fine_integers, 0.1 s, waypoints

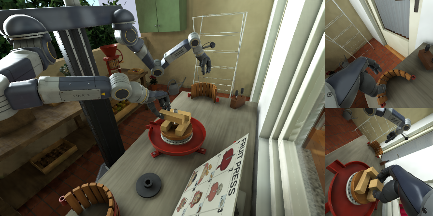R 464 55 202, 32 23 -92, -19 97 17, 23, tips 15 26 124, 24 64 125, 6 66 125, -10 42 56, -22 42 51. L 368 595 202, 14 -11 -98, 1 -99 12, 39, tips 15 -20 124, 23 -74 125, 7 -74 126, -10 -40 66, -22 -39 60. Base. Camera 841 -332 563, -60 60 -53, 74 66 -8
46405,5477,20231,-2218,27682,2909,2339,1502,2645,12438,2385,6419,12543,587,6550,12540,-1035,4218,5609,-2180,4182,5063,36845,59498,20232,30201,340,2081,3872,1491,-2011,12422,2341,-7379,12528,667,-7386,12553,-1007,-4002,6598,-2159,-3950,5955,0,0,0

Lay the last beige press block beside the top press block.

46393,5460,20257,-2214,27680,2909,878,1629,4526,11923,2271,5594,12320,552,5621,12206,-1057,4240,5587,-2140,4181,5055,36459,62332,19413,29965,2990,2772,3951,1510,-2077,12426,2338,-7385,12525,661,-7300,12546,-1010,-4000,6555,-2136,-3951,5969,7,-6,0
